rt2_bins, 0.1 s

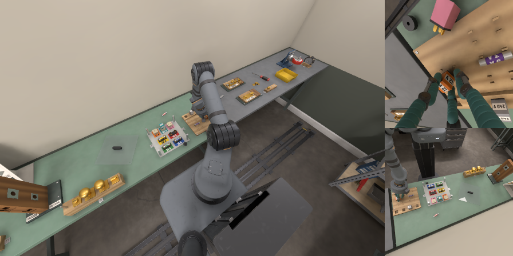R 513 -352 37, 10 -40 -91, -21 89 -42, 32. Base. Camera -1 129 884, 47 -32 -82, -56 -83 0

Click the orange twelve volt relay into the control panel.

0 128 128 129 128 128 128 254 128 128 128
